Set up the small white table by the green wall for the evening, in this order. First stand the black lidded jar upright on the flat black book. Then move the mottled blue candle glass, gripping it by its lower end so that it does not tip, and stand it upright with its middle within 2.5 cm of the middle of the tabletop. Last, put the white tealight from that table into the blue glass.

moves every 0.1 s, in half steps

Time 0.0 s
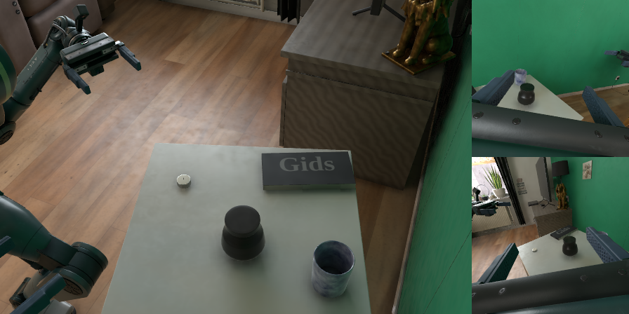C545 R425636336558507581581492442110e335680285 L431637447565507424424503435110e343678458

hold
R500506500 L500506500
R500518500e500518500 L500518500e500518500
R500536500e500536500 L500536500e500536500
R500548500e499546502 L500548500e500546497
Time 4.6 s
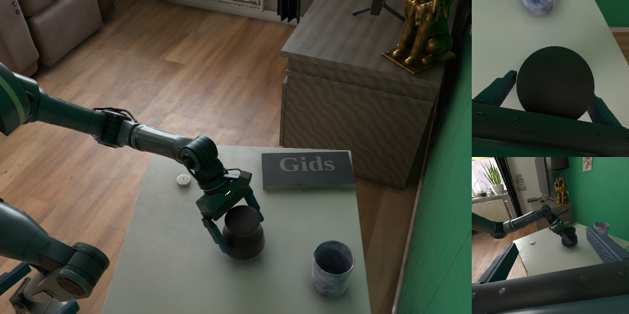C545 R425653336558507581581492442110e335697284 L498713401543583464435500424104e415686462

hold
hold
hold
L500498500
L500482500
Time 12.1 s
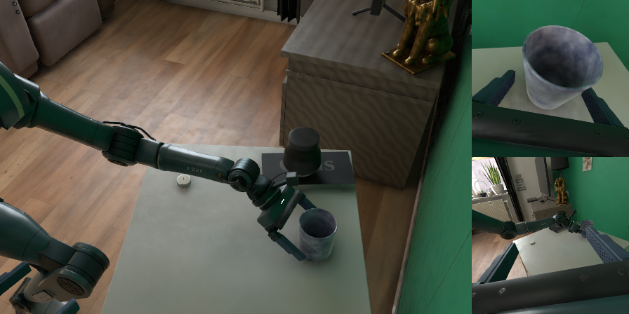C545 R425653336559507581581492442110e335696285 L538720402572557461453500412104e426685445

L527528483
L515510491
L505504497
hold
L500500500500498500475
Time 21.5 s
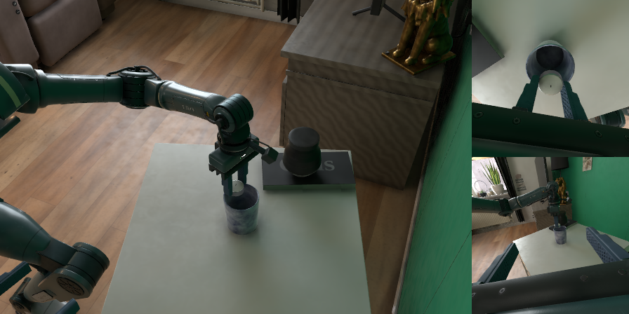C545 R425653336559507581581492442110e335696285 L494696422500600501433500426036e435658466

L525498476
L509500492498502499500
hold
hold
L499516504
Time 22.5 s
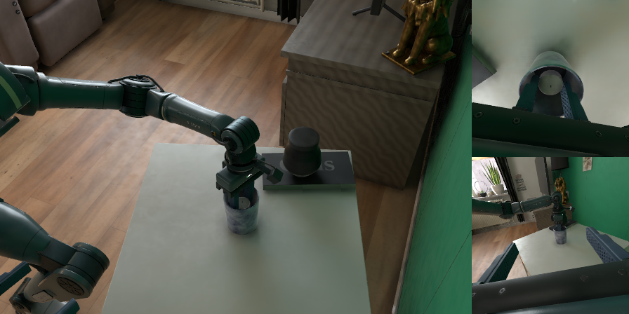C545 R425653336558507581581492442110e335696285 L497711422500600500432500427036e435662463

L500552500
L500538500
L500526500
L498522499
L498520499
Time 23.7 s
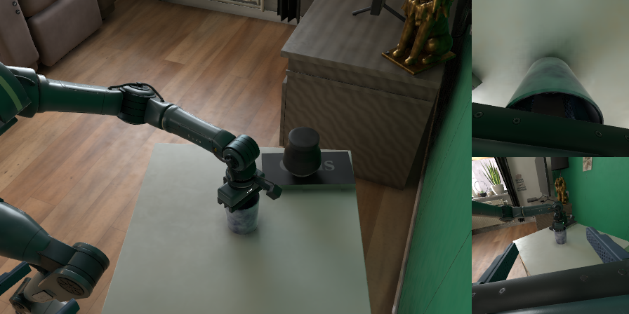C545 R425653336558507581581492442110e335696285 L497722422500600500431500427039e434666462

L500480500
L502464501
L502452501501500498496
L502430501
L500412500500500500540
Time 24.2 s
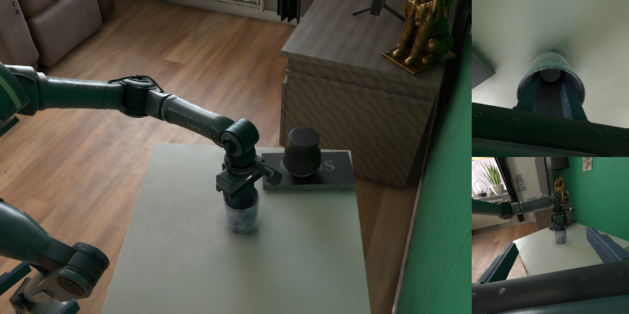C545 R425653336558507581581492442110e335696285 L497711422501600500431500427035e435662463

L500404500500500500540
L498406499498500499540
L488416490492500494540
L476428478486500486540e489490527
L467446471480500481540e477504535
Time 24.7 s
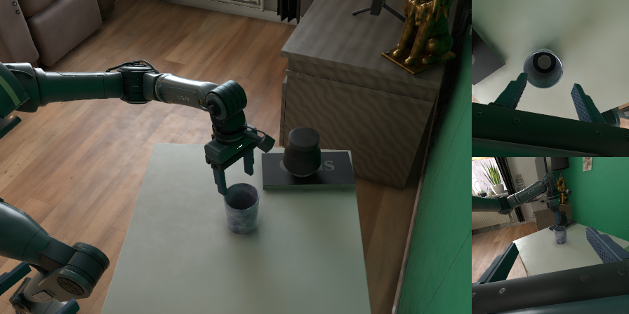C545 R425653336558507581581492442110e335696285 L493686418509599493432500427076e435656467

L464460465476500478538e470506540
L462468464475500477500
L464472465478500477500
L471480472481498482500
L479486478486500489500
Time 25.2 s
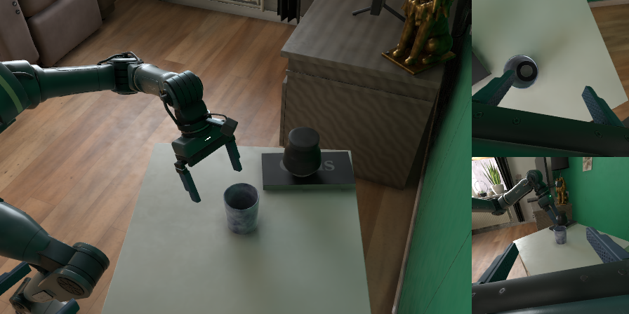C545 R425653336558507581581492442110e335696285 L485679409528592474432500427110e427656478

L489492488492500494500
hold
hold
hold
hold
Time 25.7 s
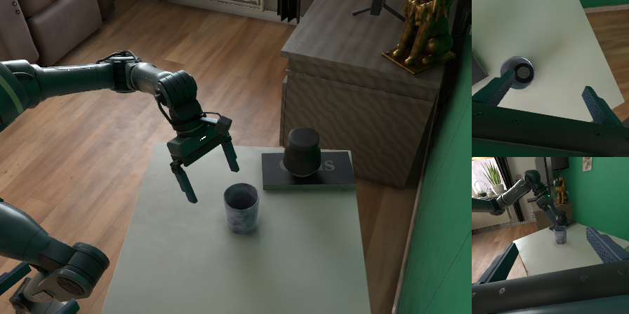C545 R425653336558507581581492442110e335696285 L484678408530591472432500427110e426656479

hold
hold
hold
hold
hold
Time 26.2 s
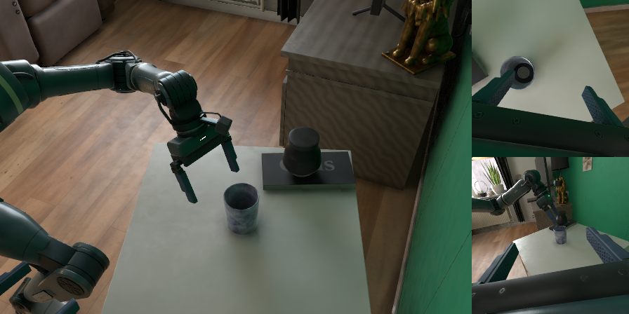C545 R425653336558507581581492442110e335696285 L484678408530591472432500427110e426656479

done
